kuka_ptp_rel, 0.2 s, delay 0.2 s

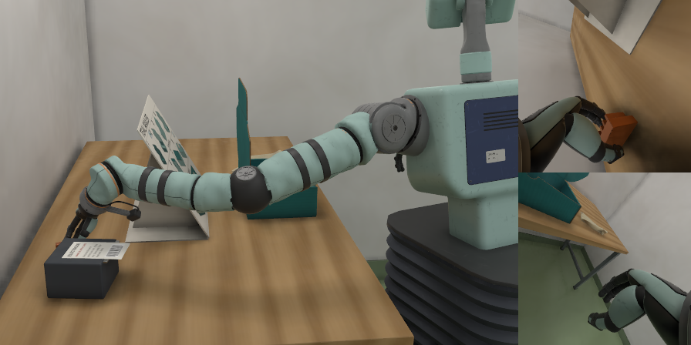R joints 47 48 -46 138 63 -115 104, 431 -115 55, 9 2 -100, 98 18 9, 28, tips 12 19 105, 18 60 105, 4 60 106. L joints -1 70 32 54 87 -60 -43, 337 827 30, -9 50 -86, -99 1 11, 41, tips 13 -12 105, 18 -68 106, 3 -64 106. Torso joints 186. Base. Camera -988 999 600, 87 -40 -30, -42 -91 0

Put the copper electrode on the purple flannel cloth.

R: GRIP(28.2)
L: GRIP(27.3)
L: SET_thumb({thumb_x 0.1, thumb_y -2.1, thumb_z 0.0})
L: SET_index({index_x 0.0, index_y 3.9, index_z 0.0})
L: SET_middle({middle_x 0.0, middle_y 3.1, middle_z 0.0})
